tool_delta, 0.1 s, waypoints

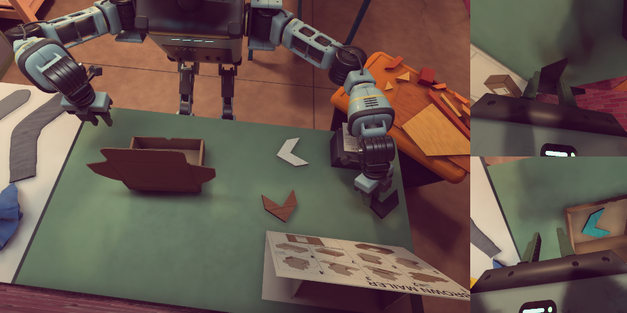R -384 717 484, -1 100 7, 100 1 -3, 32. L 439 834 289, 26 91 -33, 79 -1 61, 34. Base. Camera 899, 2 89 46, 100 -2 0

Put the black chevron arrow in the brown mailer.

R500500501 L499500498500501501492 B500500500
